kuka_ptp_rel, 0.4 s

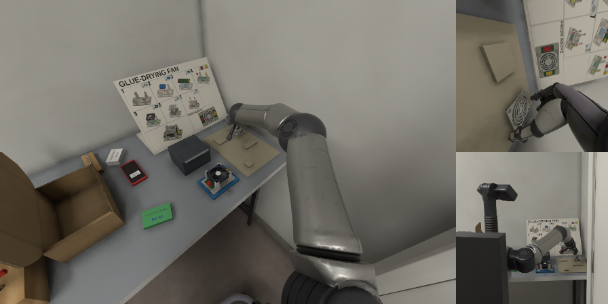R joints 116 32 24 58 -79 -25 6, 689 -373 32, 12 -51 -85, 97 23 0, 46, tips 13 -2 105, 13 77 107, 5 37 62, -9 34 55. Torso joints 636. Base. Head -27 44. Camera 124 -39 512, 64 -33 -70, -46 -89 0

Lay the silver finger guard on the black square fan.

PTP_REL {A1 -1.28, A2 -0.32, A3 -0.09, A4 -1.01, A5 0.36, A6 0.73, A7 -0.08}
